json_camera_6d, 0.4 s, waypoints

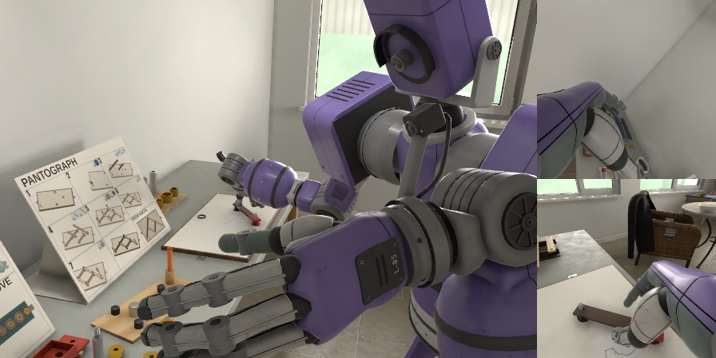R -62 77 1535, -29 64 71, 87 -12 47, 21, tips 15 22 124, 15 72 126, 6 43 74, -10 40 65. L -47 67 357, -93 14 35, 30 -26 92, 96, tips 15 12 123, 21 -106 124, 4 -106 125, -13 -107 122. Base. Camera 1422, 4 -95 -30
{"right": {"position": [-0.062, 0.077, 1.535], "rotation": [-0.386, -0.756, 0.528, 0.875, -0.119, 0.470], "gripper": 0.021, "thumb": [0.015, 0.022, 0.124], "index": [0.015, 0.072, 0.126], "middle": [0.006, 0.043, 0.074], "ring": [-0.010, 0.040, 0.065]}, "left": {"position": [-0.047, 0.067, 0.357], "rotation": [-0.218, -0.955, -0.199, 0.303, -0.260, 0.917], "gripper": 0.096, "thumb": [0.015, 0.012, 0.123], "index": [0.021, -0.106, 0.124], "middle": [0.004, -0.106, 0.125], "ring": [-0.013, -0.107, 0.122]}, "base": [0.000, 0.000, 0.000]}

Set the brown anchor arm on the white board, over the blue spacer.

{"right": {"position": [-0.067, 0.081, 1.436], "rotation": [-0.558, -0.709, 0.431, 0.736, -0.182, 0.652], "gripper": 0.021, "thumb": [0.016, 0.022, 0.124], "index": [0.015, 0.072, 0.126], "middle": [0.006, 0.043, 0.073], "ring": [-0.010, 0.040, 0.065]}, "left": {"position": [-0.047, 0.067, 0.357], "rotation": [-0.218, -0.955, -0.199, 0.303, -0.260, 0.917], "gripper": 0.096, "thumb": [0.015, 0.012, 0.123], "index": [0.021, -0.106, 0.124], "middle": [0.004, -0.106, 0.125], "ring": [-0.013, -0.107, 0.122]}, "base": [0.000, 0.000, 0.000]}
